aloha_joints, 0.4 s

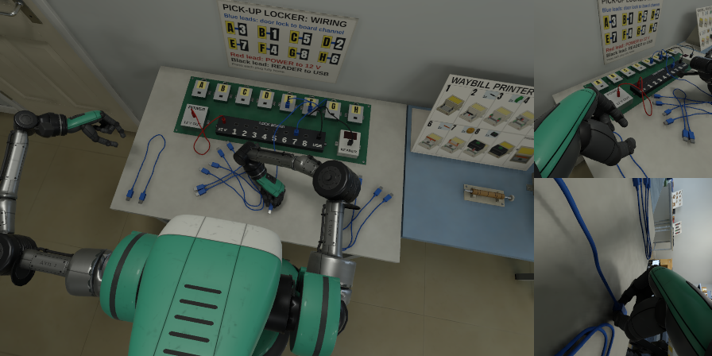R joints 108 4 -125 84 122 -105 148, 351 -59 13, -61 1 -79, -1 -100 -1, 0, tips 15 37 123, 16 59 124, 7 43 66, -10 41 59, -21 41 54. L joints 77 98 -65 88 143 -75 -25, 424 431 215, -19 -58 -79, -92 38 -5, 9, tips 15 -29 124, 15 -64 126, 7 -43 74, -10 -40 66, -21 -39 59. Torso joints 207. Base. Camera 98 -89 1061, 31 6 -95, 17 -98 0
[1.348, 1.712, -1.137, 1.544, 2.503, -1.302, -0.442, 0.10, 0.015, -0.029, 0.124, 0.015, -0.064, 0.126, 0.007, -0.043, 0.074, -0.010, -0.040, 0.066, -0.021, -0.039, 0.059, 1.888, 0.075, -2.174, 1.471, 2.131, -1.830, 2.584, 0.00, 0.015, 0.037, 0.123, 0.016, 0.059, 0.124, 0.007, 0.043, 0.066, -0.010, 0.041, 0.059, -0.021, 0.041, 0.054, 0.207, 0.000, 0.000, 0.000]

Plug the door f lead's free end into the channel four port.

[1.345, 1.711, -1.142, 1.545, 2.503, -1.297, -0.446, 0.10, 0.015, -0.029, 0.124, 0.016, -0.064, 0.126, 0.007, -0.043, 0.074, -0.010, -0.040, 0.066, -0.021, -0.039, 0.059, 2.019, 0.170, -2.109, 1.596, 2.150, -1.827, 2.580, 0.00, 0.016, 0.045, 0.120, 0.018, 0.051, 0.121, 0.007, 0.044, 0.063, -0.010, 0.042, 0.056, -0.021, 0.042, 0.052, 0.209, 0.000, 0.000, 0.000]
